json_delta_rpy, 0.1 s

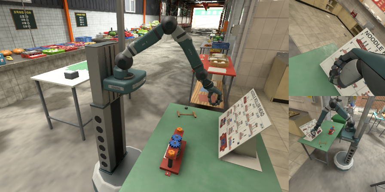R 632 200 140, 1 1 -100, 95 30 1, 16, tips 15 31 124, 24 62 125, 6 62 126. Base. Camera 590 -863 652, -37 82 -44, 91 41 1

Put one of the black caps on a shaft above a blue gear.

{"arm": {"position": {"x": -9.3, "y": -22.1, "z": 1.5}, "rotation": {"roll": -0.3, "pitch": 0.4, "yaw": -1.8}, "grip": 0.02}}
